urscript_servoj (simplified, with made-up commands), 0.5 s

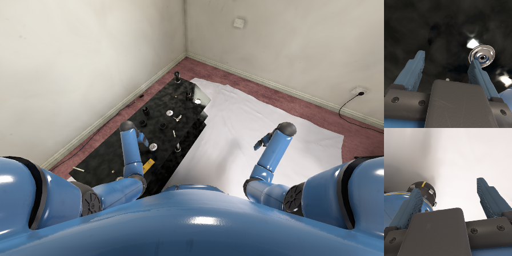R joints 35 9 101 0 -110 -35, 410 -450 570, 0 0 -100, 0 -100 0, 94. L joints 20 10 87 0 -96 -22, 472 357 494, 0 0 -100, -3 -100 0, 76. Torso joints 407. Base. Head 0 58. Camera 99 0 1318, 52 0 -85, 0 -100 0
right: servoj([0.6177, 0.1587, 1.7637, -0.0003, -1.9225, -0.6178])
right: rq_move(0)
left: servoj([0.3472, 0.1660, 1.5137, 0.0015, -1.6775, -0.3789])
left: rq_move(49)
set_torso([0.407])
set_base([0.000, 0.000, 0.0000])
set_head([-0.0009, 1.0210])

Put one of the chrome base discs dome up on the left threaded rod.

left: servoj([0.1903, 0.1121, 1.5695, 0.0026, -1.6795, -0.2222])
set_head([0.0007, 1.0210])
